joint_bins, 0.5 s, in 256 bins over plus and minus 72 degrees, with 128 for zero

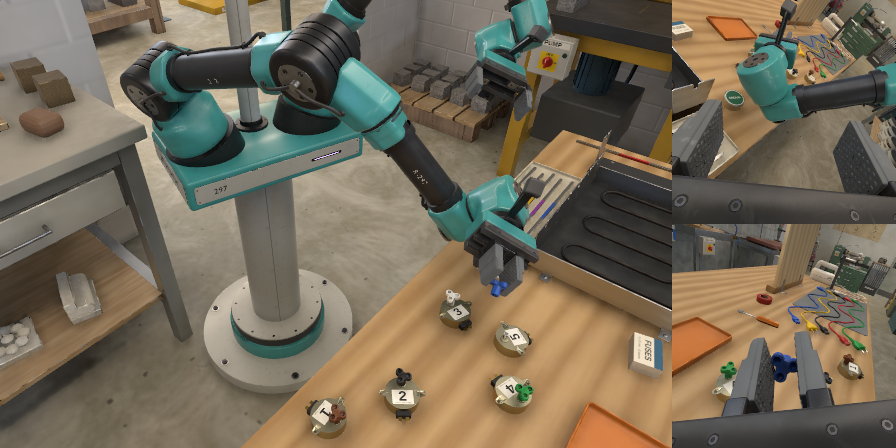R joints -25 74 79 -117 96 -65, 792 32 954, 69 -72 6, -67 -61 44, 21. L joints 26 16 123 93 55 53, 510 293 1043, 73 -66 -20, -56 -73 39, 94. Camera 1074 -411 1444, -66 40 -64, 52 85 0

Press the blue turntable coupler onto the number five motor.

121 129 98 203 95 119 0 128 128 128 128 128 128 255
